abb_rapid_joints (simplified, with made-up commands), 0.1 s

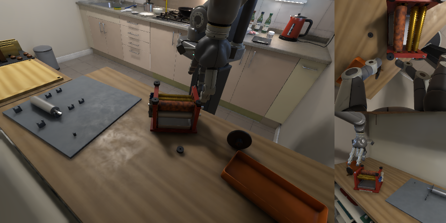R joints -106 46 -79 109 26 81 111, 384 379 194, 1 0 -100, -57 -82 -1, 35, tips 0 -35 176, 30 124 158, 0 23 177, -30 125 157. Torso joints 791. Base. Camera 745 682 480, -45 -62 -65, -84 54 7
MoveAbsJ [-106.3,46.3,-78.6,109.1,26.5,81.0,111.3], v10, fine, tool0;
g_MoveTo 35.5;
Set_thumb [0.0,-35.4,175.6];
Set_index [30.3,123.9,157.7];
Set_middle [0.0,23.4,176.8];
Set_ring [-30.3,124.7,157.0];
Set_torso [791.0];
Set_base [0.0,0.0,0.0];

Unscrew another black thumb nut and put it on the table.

MoveAbsJ [-106.3,46.3,-78.5,109.0,26.4,81.1,111.2], v10, fine, tool0;
g_MoveTo 22.1;
Set_thumb [0.0,-24.4,173.6];
Set_index [30.3,121.9,159.7];
Set_middle [0.0,13.4,173.7];
Set_ring [-30.3,122.7,159.0];
